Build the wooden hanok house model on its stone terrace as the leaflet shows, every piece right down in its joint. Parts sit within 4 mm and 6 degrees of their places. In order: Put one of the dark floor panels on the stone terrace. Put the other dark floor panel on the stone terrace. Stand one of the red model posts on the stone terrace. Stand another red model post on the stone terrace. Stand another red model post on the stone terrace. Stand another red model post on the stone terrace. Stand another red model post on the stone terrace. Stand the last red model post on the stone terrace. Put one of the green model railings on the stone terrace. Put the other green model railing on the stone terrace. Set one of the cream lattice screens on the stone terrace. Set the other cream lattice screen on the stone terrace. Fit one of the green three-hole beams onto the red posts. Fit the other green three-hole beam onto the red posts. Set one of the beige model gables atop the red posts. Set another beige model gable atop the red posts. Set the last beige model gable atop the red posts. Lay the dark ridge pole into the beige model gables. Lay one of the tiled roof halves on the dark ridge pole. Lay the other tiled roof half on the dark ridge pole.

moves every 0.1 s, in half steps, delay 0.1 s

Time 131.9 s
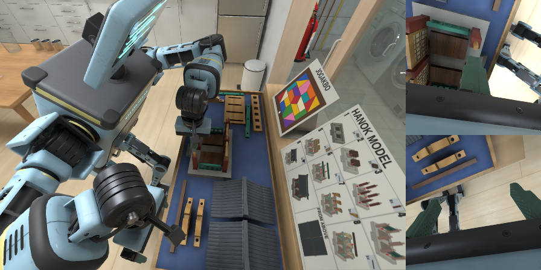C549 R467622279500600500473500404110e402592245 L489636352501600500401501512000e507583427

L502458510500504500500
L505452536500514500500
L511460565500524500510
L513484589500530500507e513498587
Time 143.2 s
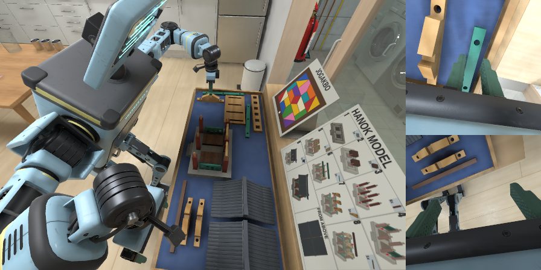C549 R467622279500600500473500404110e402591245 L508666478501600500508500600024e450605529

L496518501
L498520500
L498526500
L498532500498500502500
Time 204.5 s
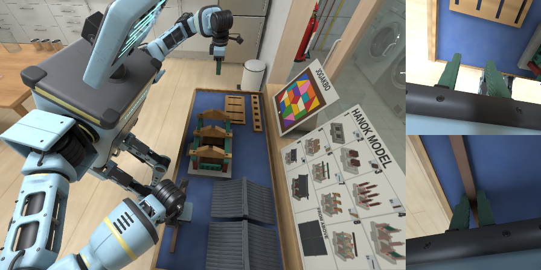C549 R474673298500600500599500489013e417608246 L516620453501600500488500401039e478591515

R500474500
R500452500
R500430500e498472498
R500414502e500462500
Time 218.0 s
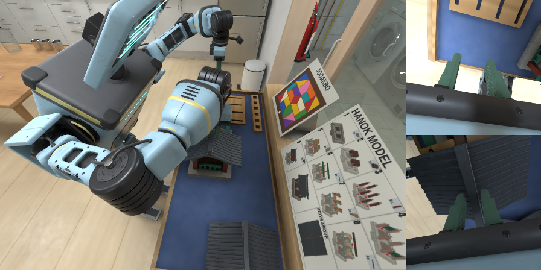C549 R504623353500600499599500488025e463575288 L516620453501600500488500401039e478591515

R506454478500524500500
R509488472500532500500
R510506469500536500500
R510508468500536500500
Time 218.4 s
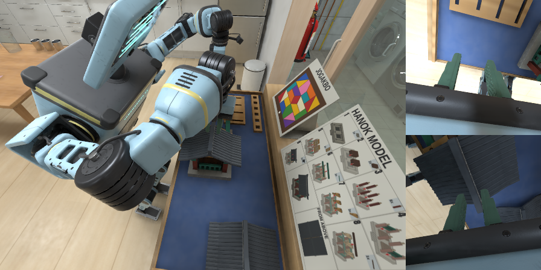C549 R505613349500600499596500472025e460570288 L516620453501600500488500401039e478591515

R508508468500536500500
R508508468500536500500e486496482
R510508469500536500500
R510508469500536500500
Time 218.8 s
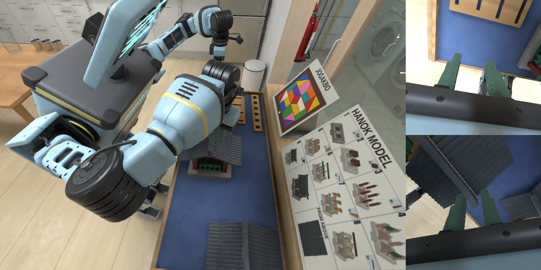C549 R507615342499600499585500447025e458571284 L516620453501600500488500401039e478591515

R510510468500538500500
R510510468500536500500
R508508470500536498500
R508508470500536498500
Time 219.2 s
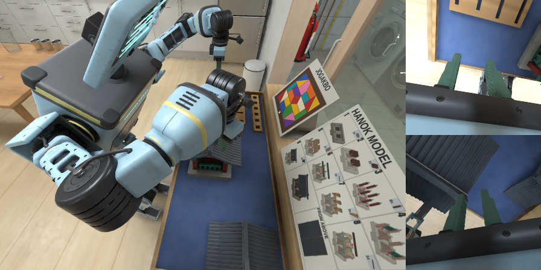C549 R509617335499600499567500426025e456571281 L516620453501600500488500401039e478591515

R508508470500536500500e490496490
R510508468500536502503
R510506469500536500500
R510508469500536500500
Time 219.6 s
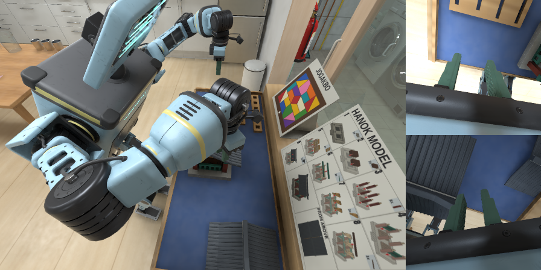C549 R511618329499600500545500411027e454571278 L516620453501600500488500401039e478591515

R508508468500536500500
R508510468500536500500
R510510469500536500500e490498492
R510508469500536500500
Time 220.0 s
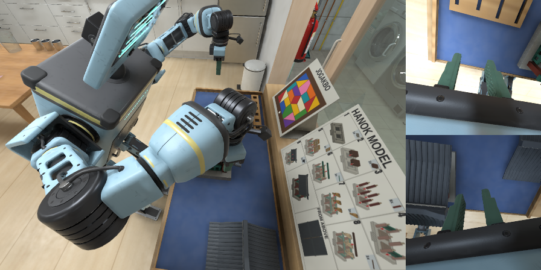C549 R513620322499600500519500402028e452572275 L516620453501600500488500401039e478591515

R508506470500536500500
R510506468500536500500
R510508468500536500500
R510508469500536500500
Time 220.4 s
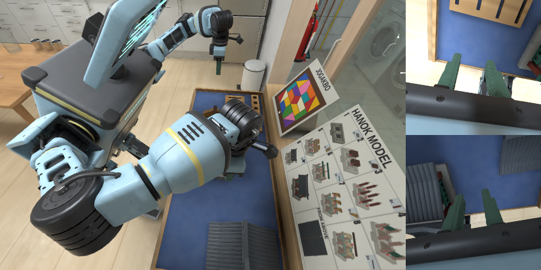C549 R515622315499600500492500400028e451573274 L516620453501600500488500401039e478591515

R510508469500536500500
R510510469500536500500e493500493
R508510468500536500500e493496495
R508508470498536498500
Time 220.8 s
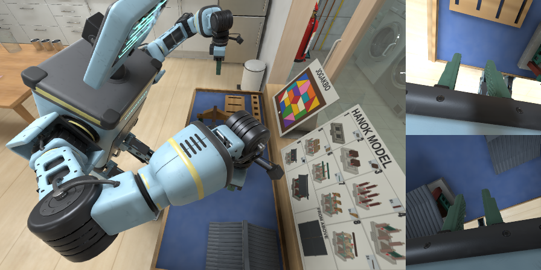C549 R517624309499600500465500406028e450573272 L516620453501600500488500401039e478591515

R510508469498536500500
R510506469500536500500
R510508469500536500500
R510508469500536500500
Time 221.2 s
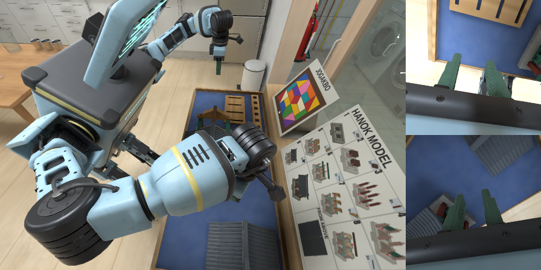C549 R520626302499600500441499419028e449574271 L516620453501600500488500401039e478591515

R510508469500536500500
R508508468500536498500
R508510468500536498500e495500495
R510510468500536500500e500498500
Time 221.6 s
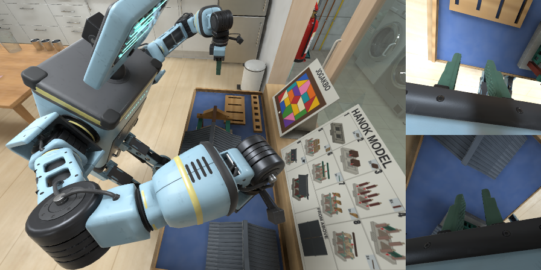C549 R522627295500600500422500438028e449575270 L516620453501600500488500401039e478591515

R510508469500536500500
R510508469500536500503
R508508470500536500500
R508508470500536500500
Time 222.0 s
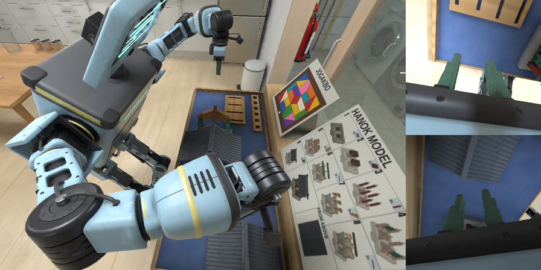C549 R524629288500600500408500461031e449576270 L516620453501600500488500401039e478591515

R510508468500536500500
R510510468498536500500
R510516469498536500500
R508526470500534500500e502508500
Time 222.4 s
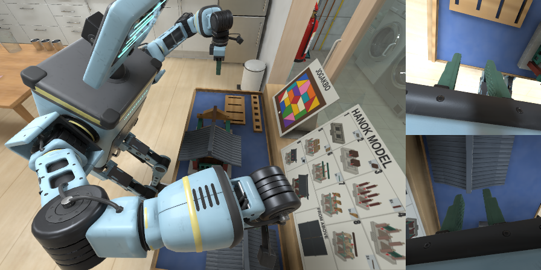C549 R526631282500600500401499488031e450577270 L516620453501600500488500401039e478591515

R508550476500528498500e503516495
R507570482500520498500e504530491
R502568491500510500500e505528493
R501546496500504500500
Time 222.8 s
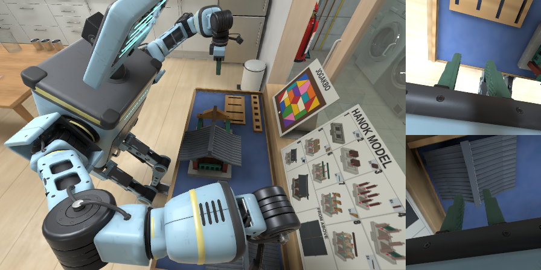C549 R527641276500600500400500509031e451581269 L516620453501600500488500401039e478591515

R500522500
hold
hold
hold
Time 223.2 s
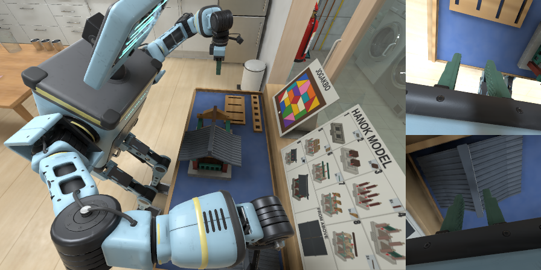C549 R527648276500600500401500511031e451584268 L516620453501600500488500401039e478591515

R500512500
R500526498
R500538498
R500542500
R500538500
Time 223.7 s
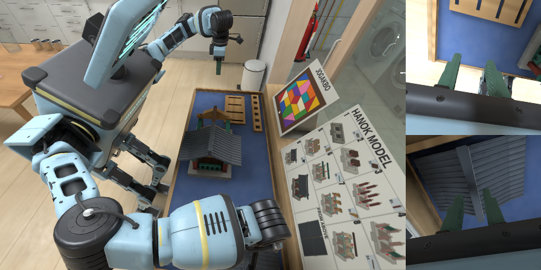C549 R527652276500600500401500511031e451586268 L516620453501600500488500401039e478591515

R500530500
R500516500
R500506500
hold
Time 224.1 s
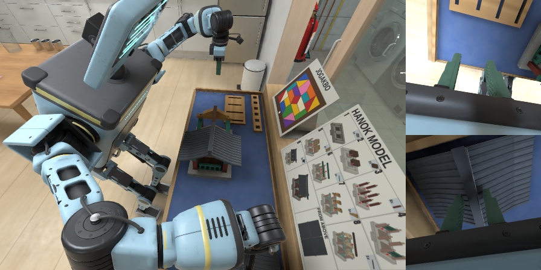C549 R527659276500600500401500511031e452589267 L516620453501600500488500401039e478591515

R500500500500502500469
hold
hold
hold
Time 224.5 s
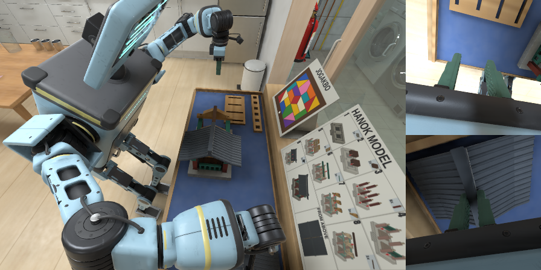C549 R527659276500600500401500511014e452589267 L516620453501600500488500401039e478591515

R500498500
R500482500
R500460500
R500432500e495462507
R500410502
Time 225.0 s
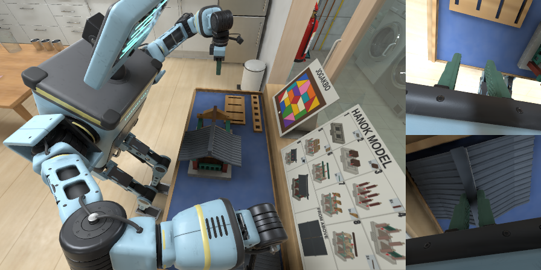C549 R527655276500600500401500511014e452588267 L516620453501600500488500401039e478591515

R500396502
R500394500
R500390500
R498390502500498500500e501454526
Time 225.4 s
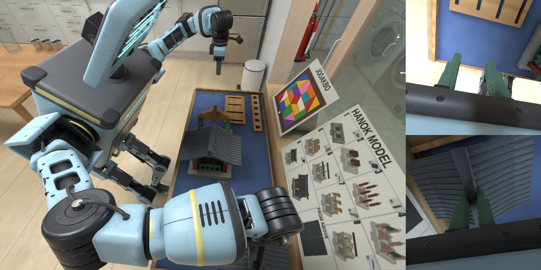C549 R528634276500600499401500512014e451579270 L516620453501600500488500401039e478591515

R499390504
R500394508500494500500
R498408521500484500500
R494424534498472500500
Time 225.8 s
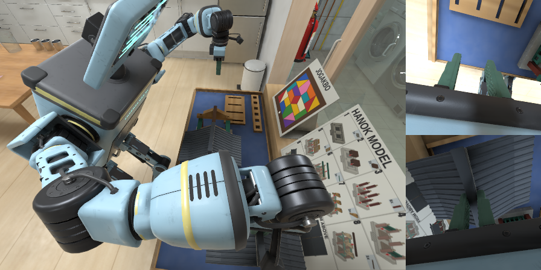C549 R527611277500600500400500509014e452570276 L516620453501600500488500401039e478591515

R491456540498466500500
R492484544500464500500e495484507
R493500546500464500500
R493500548500464500500
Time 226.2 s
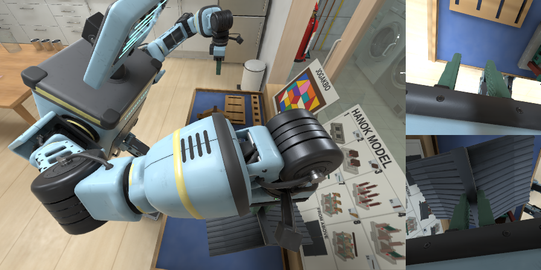C549 R526600285500600499401500486014e452565280 L516620453501600500488500401039e478591515

R493502546500464500500
R493502546502462500500
R491502547502462502500
R491502547500464502500
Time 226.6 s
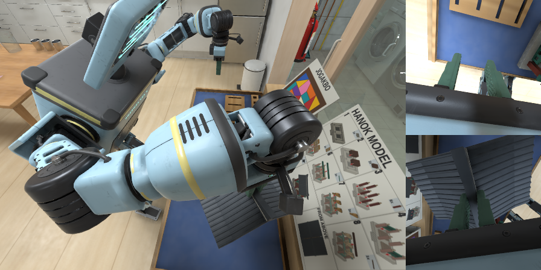C549 R525601295500600499409500459014e451565280 L516620453501600500488500401039e478591515

R493502546500464500500e502492508
R493502546500462500500
R491500547500462500500
R493502548500464500500
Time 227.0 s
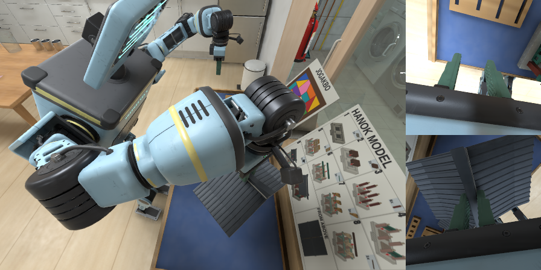C549 R523601305500600499423499436014e451564281 L516620453501600500488500401039e478591515

R493502546500464500500
R491502547500462500500
R491502547500464500500
R493502546500464500500e509496515
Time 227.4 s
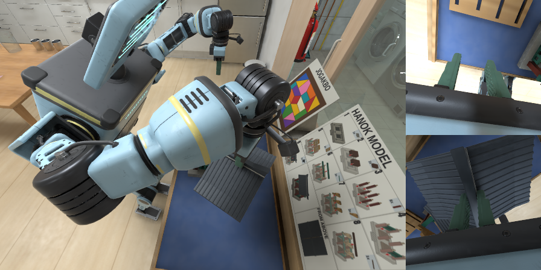C549 R521602315500600499444499417014e453564283 L516620453501600500488500401039e478591515

R493502546500464500500e509494517
R493500546500464500500e509498515
R491500547500464502500e511500516
R491502547500462502500e512500518
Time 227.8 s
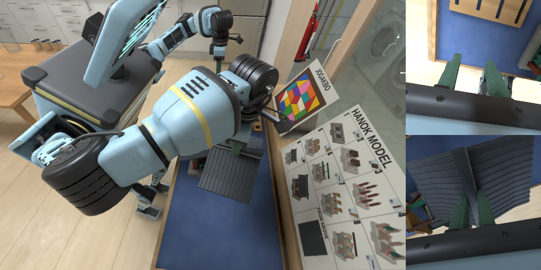C549 R519603325500600499469499405014e455563285 L516620453501600500488500401039e478591515

R493502546502462500500
R493502546502464500500
R491502547500464500500
R491502547500464500500
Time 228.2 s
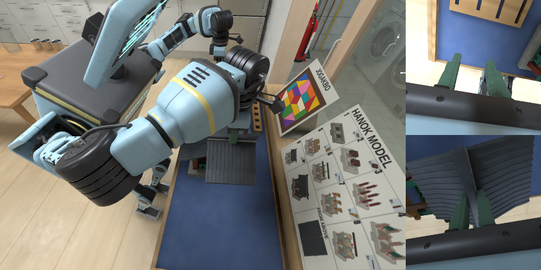C549 R518603335500600500497500400014e457564289 L516620453501600500488500401039e478591515

R493500546500464500500
R493500546500464500500
R493502546500462500500e511496526
R493502546500462500500
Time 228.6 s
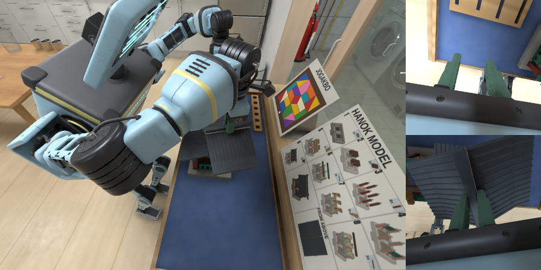C549 R516604345500600500524500403014e460565294 L516620453501600500488500401039e478591515

R493502546500464500500
R491502547500464500500
R491502547500464500500
R493502546500462500500
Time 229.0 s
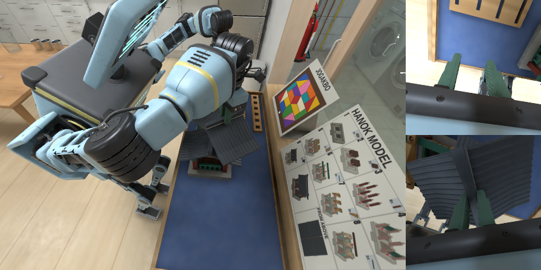C549 R514604355500600499550500413014e463565299 L516620453501600500488500401039e478591515

R493502546500462500500
R491502549500464500500
R491502547500464500500e508498533
R493502546500464500500e508500533
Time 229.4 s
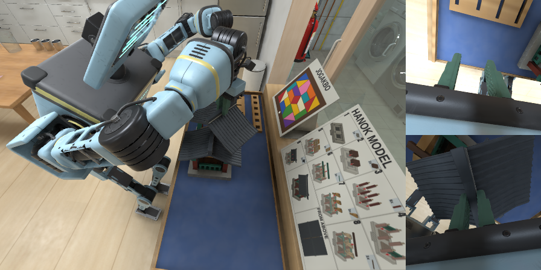C549 R512605365500600499572500431014e466566306 L516620453501600500488500401039e478591515

R493500546500464500500e508502533
R493502546500462500500e509502535
R493502546500462500500
R491502547500464500500
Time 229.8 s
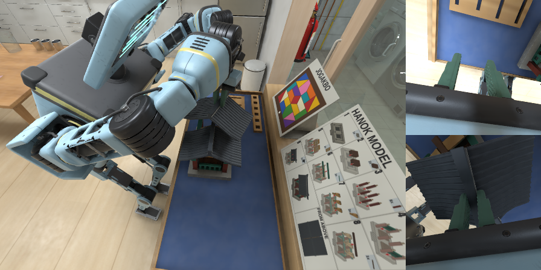C549 R511606375500600499588500453014e468566313 L516620453501600500488500401039e478591515

R491508547500464500500
R492520544500464500500
R495548536502472500500
R497570525502480500500e515532503
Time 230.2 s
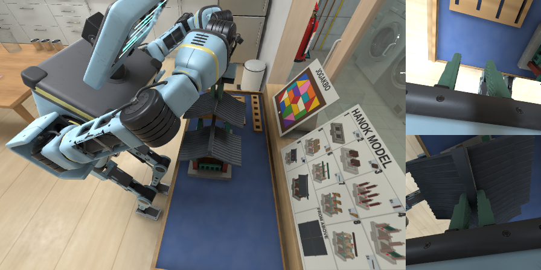C549 R509608385500600499598500479014e470569321 L516620453501600500488500401039e478591515

R496564513500490500500e512528498
R499546504500496500500e507518497
R498524500
hold
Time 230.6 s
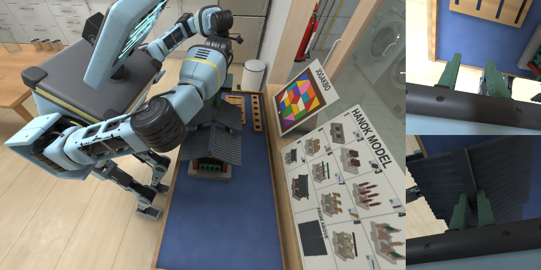C549 R508621389500600500599500489014e473575321 L516620453501600500488500401039e478591515

R500498500
hold
hold
R500502502
R502506502
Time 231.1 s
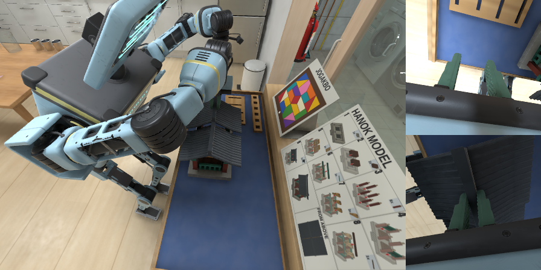C549 R508622389500600500599500489014e473575320 L516620453501600500488500401039e478591515

R502508502498500500500
R500508502
R500506500
R500506500
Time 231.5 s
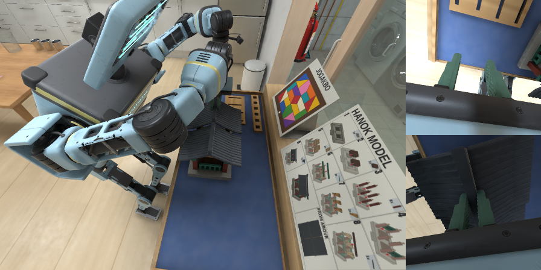C549 R508624389500600499599500489014e473576321 L516620453501600500488500401039e478591515

R500506500
R500506500
R500506500
R500508500
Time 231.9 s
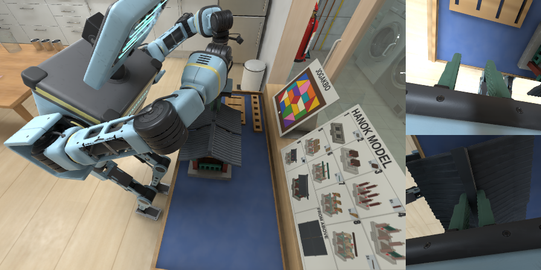C549 R508625389500600499599500489014e474576321 L516620453501600500488500401039e478591515

R500508500
R500508500
hold
hold
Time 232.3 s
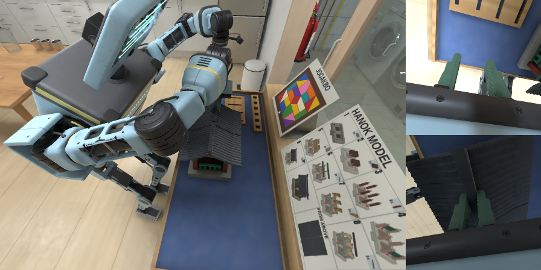C549 R508627389500600499599500489014e474577321 L516620453501600500488500401039e478591515

R500502500500500500511
hold
hold
hold
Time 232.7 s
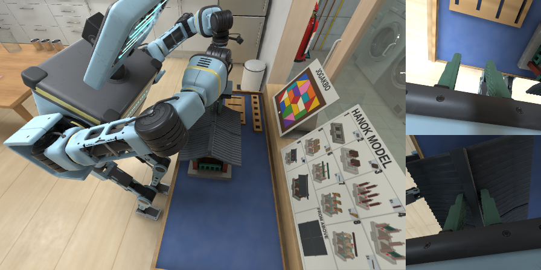C549 R508627389500600499599500489025e474578321 L516620453501600500488500401039e478591515

R500496500
R500480500
R498460500500500500503
R497440493
R494430481500500500512e484462493
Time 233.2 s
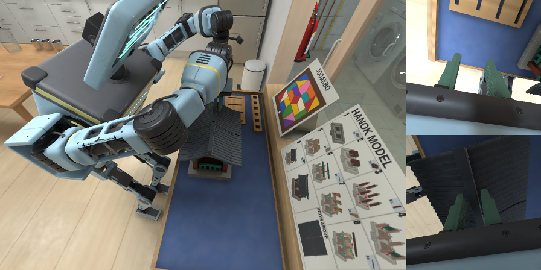C549 R508623389500600499599500489027e473576321 L516620453501600500488500401039e478591515

R487436454
R480454427500500500511
R477468411
R476474407500500500512e472486416
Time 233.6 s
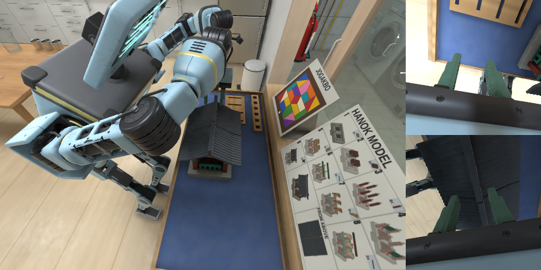C549 R506610380500600499599500489050e470570313 L516620453501600500488500401039e478591515

R476478409
R474478409498500500508
R479494421
R483510434
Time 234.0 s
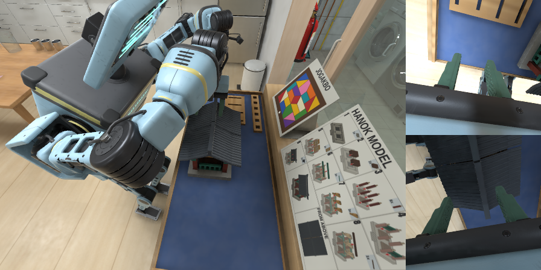C549 R500605360500600499599500489070e463568295 L516620453501600500488500401039e478591515

R490524459
R495526483e494510481
R500520498e499504494
hold
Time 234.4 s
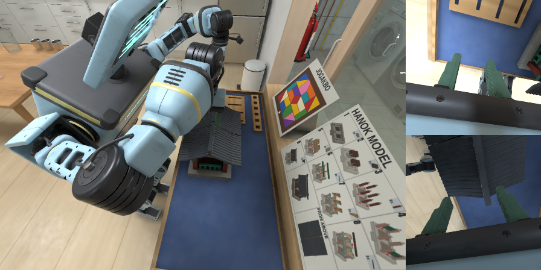C549 R498609351500600499599500489070e460571286 L516620453501600500488500401039e478591515

hold
hold
hold
hold
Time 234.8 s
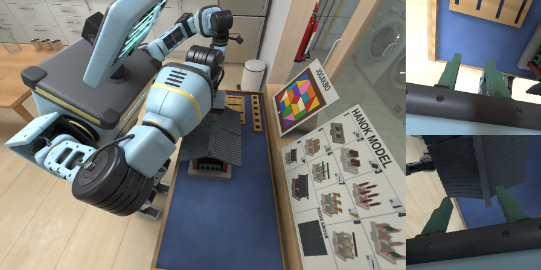C549 R498610351500600499599500489070e460571286 L516620453501600500488500401039e478591515

hold
hold
hold
hold
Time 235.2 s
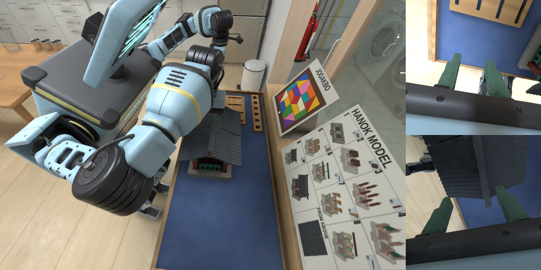C549 R498610351500600499599500489070e460571286 L516620453501600500488500401039e478591515

hold
hold
hold
hold
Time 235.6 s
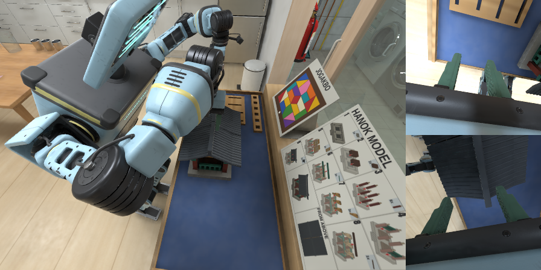C549 R498610351500600499599500489070e460571286 L516620453501600500488500401039e478591515

done
